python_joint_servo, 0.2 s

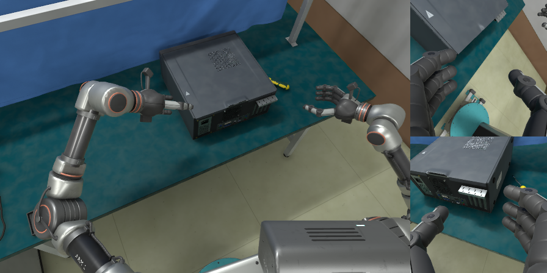R joints -7 58 22 132 77 -54 90, 556 -408 1000, 77 50 -40, 52 -85 -7, 71, tips 0 -49 145, 23 39 147, 0 39 147, -23 39 147. L joints 68 34 -43 88 -85 78 -79, 612 81 1067, 19 -75 -64, -62 -59 51, 68, tips 0 49 145, 23 -36 147, 0 -36 147, -23 -36 147. Torso joints 612. Base. Camera 103 187 1786, 46 -19 -87, -30 -95 5
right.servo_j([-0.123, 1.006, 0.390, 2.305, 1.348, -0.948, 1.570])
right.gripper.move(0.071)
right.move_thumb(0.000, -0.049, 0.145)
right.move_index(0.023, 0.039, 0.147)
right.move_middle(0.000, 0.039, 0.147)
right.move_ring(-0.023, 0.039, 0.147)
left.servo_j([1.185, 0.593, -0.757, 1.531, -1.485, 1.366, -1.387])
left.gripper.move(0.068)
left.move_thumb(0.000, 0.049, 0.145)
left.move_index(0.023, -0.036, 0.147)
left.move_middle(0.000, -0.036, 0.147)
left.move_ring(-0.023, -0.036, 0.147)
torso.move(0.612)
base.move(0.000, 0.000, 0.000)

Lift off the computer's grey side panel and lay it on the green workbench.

right.servo_j([-0.025, 0.979, 0.225, 2.305, 1.202, -0.922, 1.802])
right.gripper.move(0.059)
right.move_thumb(0.000, -0.039, 0.145)
right.move_index(0.023, 0.036, 0.147)
right.move_middle(0.000, 0.036, 0.147)
right.move_ring(-0.023, 0.036, 0.147)
left.servo_j([1.177, 0.578, -0.759, 1.464, -1.477, 1.355, -1.351])
left.gripper.move(0.048)
left.move_thumb(0.000, 0.039, 0.145)
left.move_index(0.023, -0.024, 0.147)
left.move_middle(0.000, -0.024, 0.147)
left.move_ring(-0.023, -0.024, 0.147)
